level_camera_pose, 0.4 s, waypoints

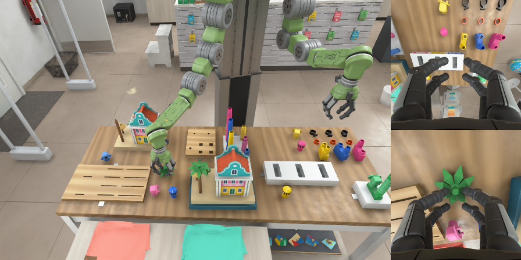R -191 949 747, 1 100 -1, 97 -1 -26, 25, tips 19 -20 147, 18 20 147, -18 20 146, -18 -20 147. L 565 689 821, 0 100 -1, 100 0 -7, 28, tips 18 22 146, 18 -22 146, -18 -22 147, -18 22 146. Base. Camera 986, -3 68 73, 100 4 0
R452737437501600499597499474025t500500500i500500500m500500500r500500500 L641672455500600499600500493028t500500500i500500500m500500500r500500500 B500500500

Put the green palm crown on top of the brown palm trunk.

R452738437501600499597499475013t500506500i500493500m500496500r500506500 Lm500501500
